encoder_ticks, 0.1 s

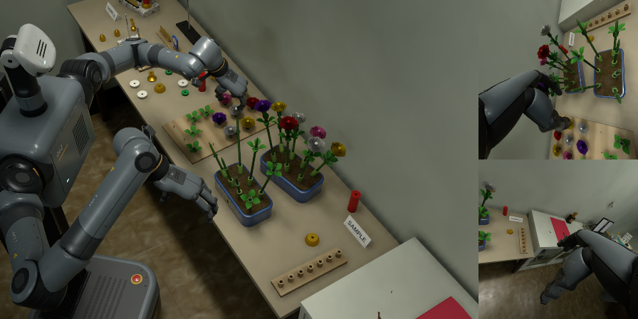R joints 68 74 -24 110 -103 100 -135, 500 -176 1260, 0 0 -100, 100 0 0, 96, tips 17 -13 122, 29 106 123, 6 107 125, -18 107 121. L joints 11 66 2 129 54 -98 25, 490 369 1084, -16 25 -96, -98 8 18, 32, tips 17 -13 123, 27 -80 124, 6 -44 75, -13 -40 66. Torso joints 695. Base. Camera 758 -931 2333, -12 64 -76, 98 19 1
2818,2885,1770,3300,875,3188,514,96,17,-13,122,29,106,123,6,107,125,-18,107,121,2178,2801,2067,3519,2662,930,2332,32,17,-13,123,27,-80,124,6,-44,75,-13,-40,66,695,0,0,2048

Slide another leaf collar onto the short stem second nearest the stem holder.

2819,2884,1770,3300,874,3188,514,96,17,-13,122,29,106,124,6,107,125,-18,107,121,2057,2780,2148,3513,2606,970,2351,32,17,-13,123,26,-80,124,6,-44,74,-13,-40,66,695,0,0,2048
